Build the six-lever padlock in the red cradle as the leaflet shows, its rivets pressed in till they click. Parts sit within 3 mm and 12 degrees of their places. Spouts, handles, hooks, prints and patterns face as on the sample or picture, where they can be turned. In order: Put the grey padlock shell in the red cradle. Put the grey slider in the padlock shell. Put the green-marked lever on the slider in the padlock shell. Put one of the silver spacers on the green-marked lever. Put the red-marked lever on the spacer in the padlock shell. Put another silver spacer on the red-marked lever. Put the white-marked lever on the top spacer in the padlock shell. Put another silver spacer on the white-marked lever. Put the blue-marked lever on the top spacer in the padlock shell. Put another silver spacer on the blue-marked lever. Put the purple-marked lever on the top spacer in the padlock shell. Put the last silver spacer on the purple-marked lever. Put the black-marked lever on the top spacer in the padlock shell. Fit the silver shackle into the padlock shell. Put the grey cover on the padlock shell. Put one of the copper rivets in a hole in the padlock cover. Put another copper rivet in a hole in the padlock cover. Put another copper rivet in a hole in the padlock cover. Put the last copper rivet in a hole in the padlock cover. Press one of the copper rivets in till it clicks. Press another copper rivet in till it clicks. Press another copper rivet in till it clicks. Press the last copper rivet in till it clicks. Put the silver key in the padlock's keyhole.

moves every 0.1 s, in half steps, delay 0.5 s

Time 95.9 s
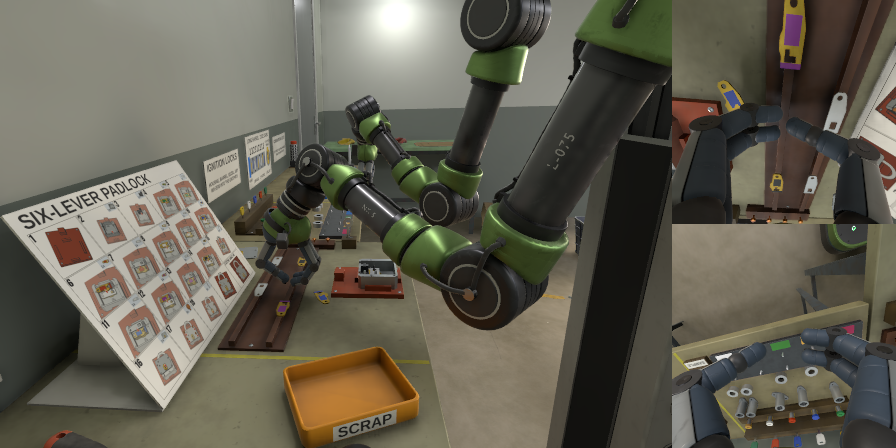C518 R522566541500600500476500403034t500474630i512525631m488525631e564558468 L477585426500600500400500508004t500511630i512490631m488490631e550555363

L512486492554398521500i500493500
L514490493559396515500
L514492493564396509500
L516494491567398502500
L516494491570400496500
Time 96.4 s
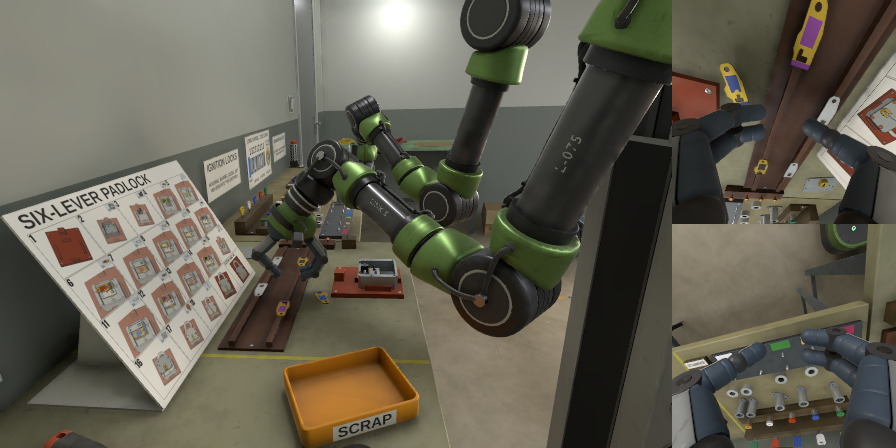C518 R522566541500600500476500403034t500474630i512525631m488525631e564558468 L477582426488599511402491480040t500530630i512472631m488472631e553556361

L516496491573402486500
L517496493576404480500
L519498492576406472500
L519498492577410467500
L519498492575412461500
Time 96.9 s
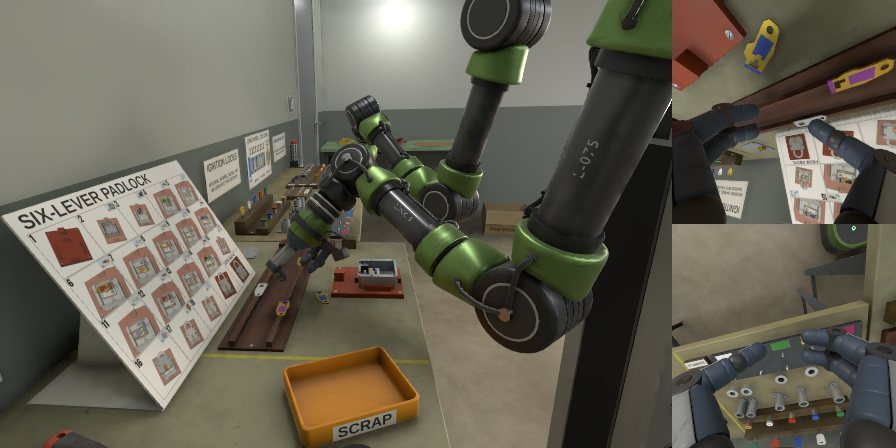C518 R522566541500600500476500403034t500474630i512525631m488525631e564558468 L479580426465587534439506421048t500533630i512468631m488468631e559559356

L516500491575414453500
L517498493572416446500
L517500493567416439500
L517498493561416434500
L517500493556416430500
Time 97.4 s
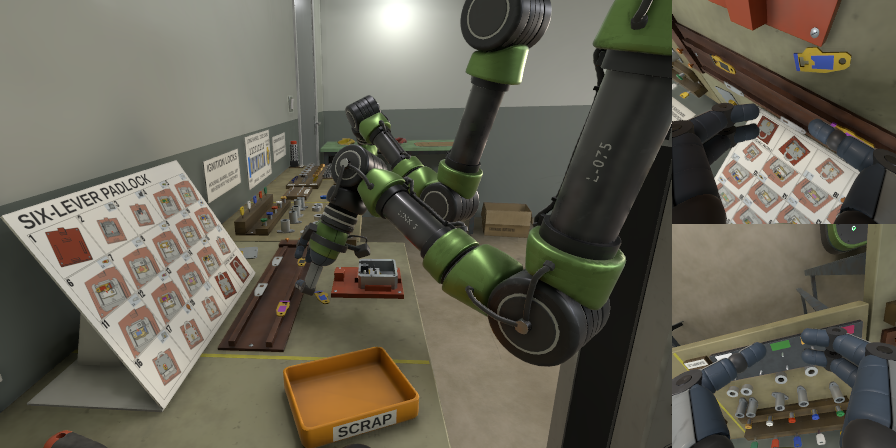C518 R522566541500600500476500403034t500474630i512525631m488525631e564558468 L482579425450573547500554416048t500533630i512468631m488468631e562560352

L515498494551416426500
L517500496546416425500
L517500496540414424500
L517500496534410423500
L515500497527408423500
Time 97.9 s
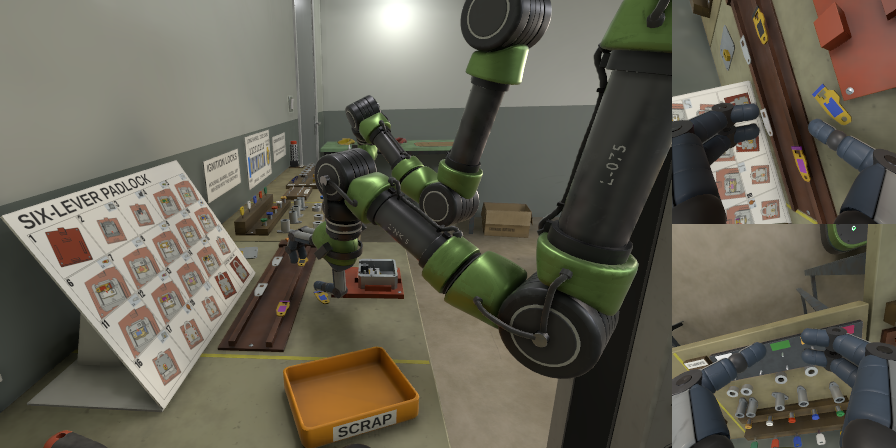C518 R522566541500600500476500403034t500474630i512525631m488525631e564558468 L485579424448569550561571465048t500533630i512468631m488468631e563560348

L513502498520406423500
L513504498512402426500
L511508498505400429500
L509510499498398433500
L507510500491396438500
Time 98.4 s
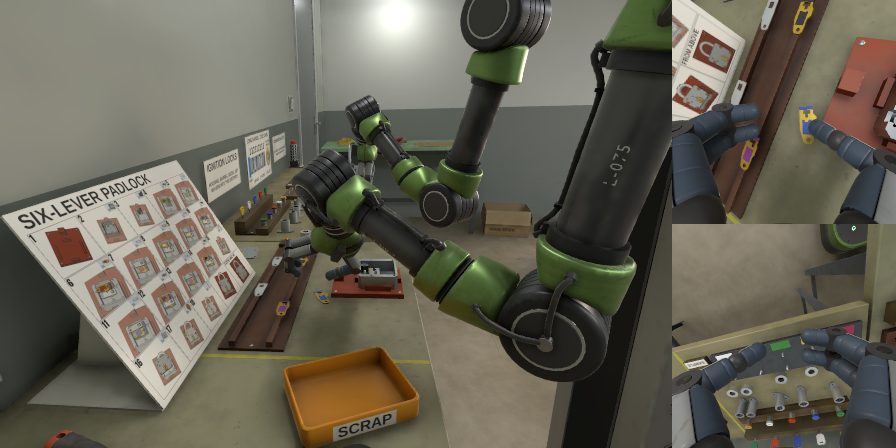C518 R522566541500600500476500403034t500474630i512525631m488525631e564558468 L488580423458580543590532529048t500533630i512468631m488468631e561560347

L504510502486394444500
L501512502482396449500
L501516502479412459500
L501520502481434469500
L501516502486460483500
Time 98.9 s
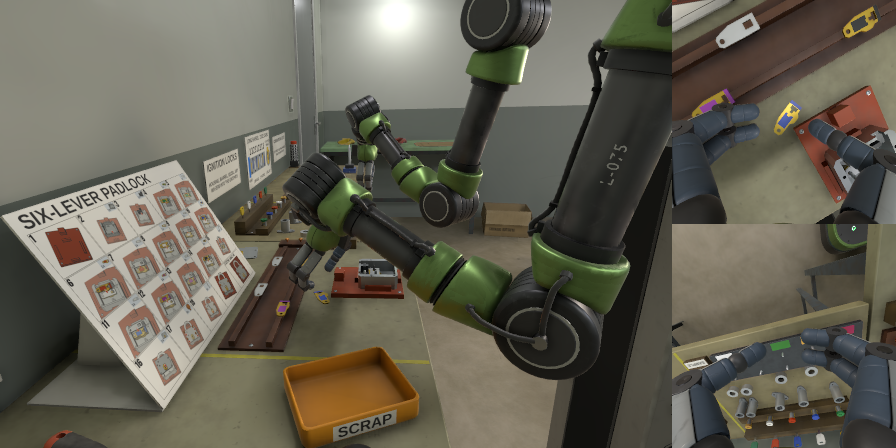C518 R522566541500600500476500403034t500474630i512525631m488525631e564558468 L490582423477594525557492582048t500533630i512468631m488468631e560560348

L503510501492480491500
hold
hold
hold
hold
